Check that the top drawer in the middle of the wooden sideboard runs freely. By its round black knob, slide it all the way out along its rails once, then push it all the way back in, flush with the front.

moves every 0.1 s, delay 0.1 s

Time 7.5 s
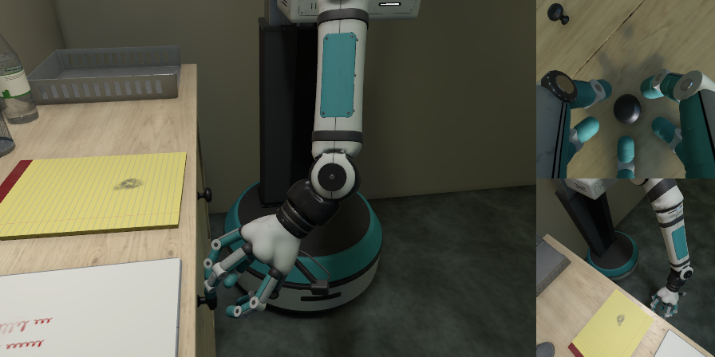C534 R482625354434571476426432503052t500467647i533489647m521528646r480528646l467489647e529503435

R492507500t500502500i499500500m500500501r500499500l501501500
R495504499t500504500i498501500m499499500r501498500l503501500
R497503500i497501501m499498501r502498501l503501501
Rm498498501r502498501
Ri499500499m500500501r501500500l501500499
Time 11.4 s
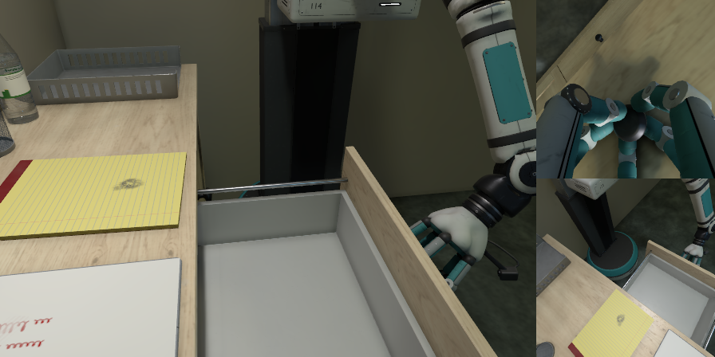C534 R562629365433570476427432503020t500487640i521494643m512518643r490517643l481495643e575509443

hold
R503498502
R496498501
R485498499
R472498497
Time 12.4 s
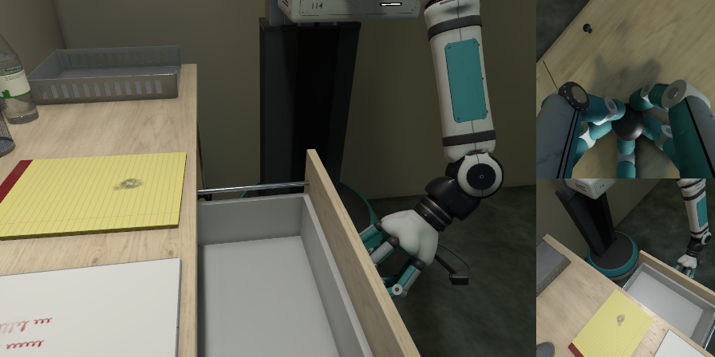C534 R535628361434571475426433503019t500486640i520492644m512515642r490515642l481492643e560503438

R443499492
R443499492
R442499492
R441499492
R441499492
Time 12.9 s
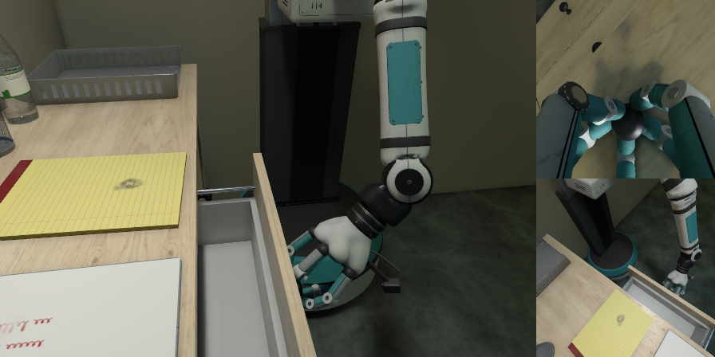C534 R507628357434571475426433502019t500486640i520492643m512515642r489515642l481492643e544503435

R443499492
R447499493
R454499494
R463499495
R471499497
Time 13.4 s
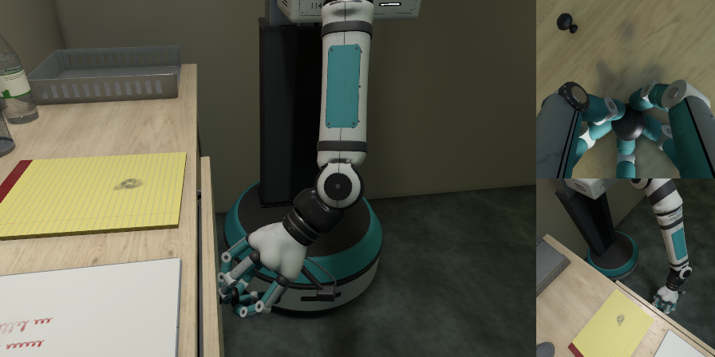C534 R484628354434571475426433502019t500486640i520492643m512515642r489515642l481492643e530506435

R477499498
R481499498
R484499499
hold
R491499500
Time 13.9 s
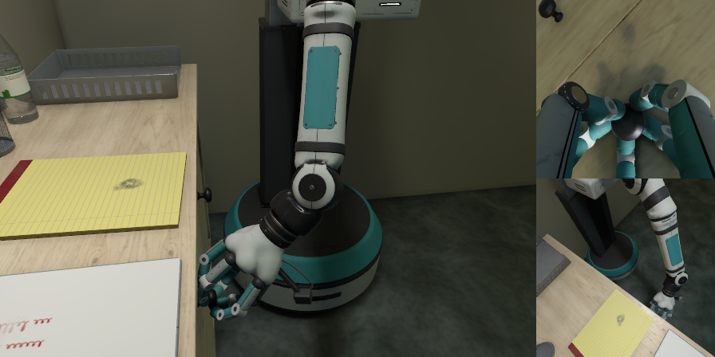C534 R478629353434571475426433502018t500486640i520492643m512515642r489515642l481492643e527507435

hold
R492499500
Rt500512493i476509485m487482486r513483486l523509485
R496499500t500504498i491503496m495494496r505494496l509503496
R499499501t500499500i500500501m500501500r499500500l500500501
R500499501i501500500r499500500l499500500
R501499501t500499500m501500499r499500499
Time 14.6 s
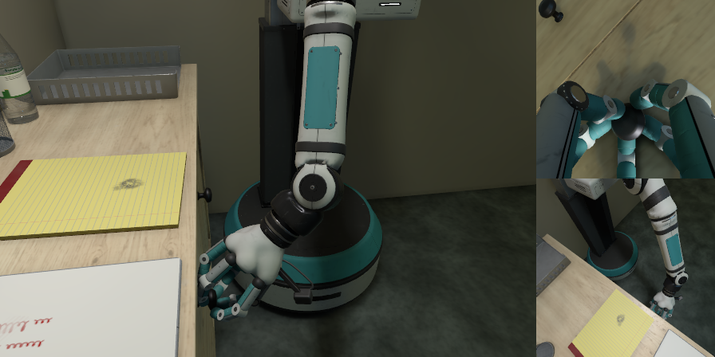C534 R478628353434571475426433503021t500484640i522491645m512517643r489516643l480492644e527507435

R501498502t500499500i500500499m501500499r499500499l500500499
R503497502t500497500i502499499m502501499r498501499l498499499
R505494502t500489503i507498500m506507501r494507501l492498500
R508491503t500481505i514497501m510513502r489513502l486496502
R514486505t500480505i517496502m513517503r486517503l484496503
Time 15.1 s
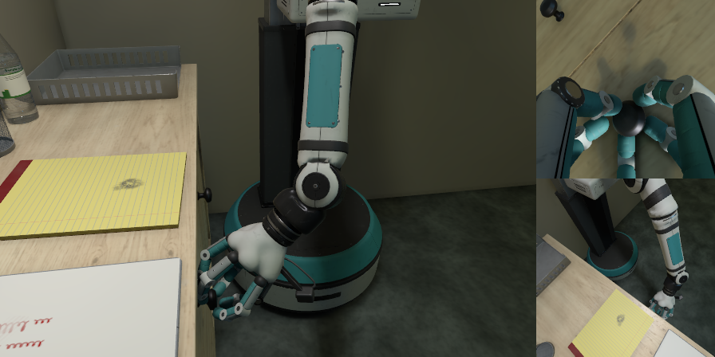C534 R479627354434571475426432503034t500478642i527490644m516522644r485521644l475491644e528506435

R518483508t500484503i512497501m509512502r491512502l487497502
R524477510i506499501m504506501l492498501
R530474511
R531473511t500498501
R529476510
